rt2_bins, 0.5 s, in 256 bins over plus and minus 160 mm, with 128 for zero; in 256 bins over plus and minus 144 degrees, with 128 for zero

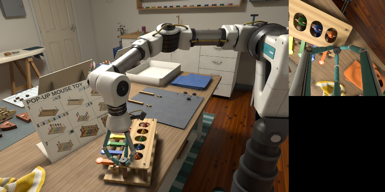R 526 211 109, -1 0 -100, 3 100 0, 28, tips 0 -20 198, 17 10 199, -19 11 199. Base. Camera 313 690 612, 23 -87 -44, -97 -23 -4

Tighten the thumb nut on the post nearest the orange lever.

0 129 128 129 128 128 185 203 128 125 129 130 129 128 126 129 128 128 128 128
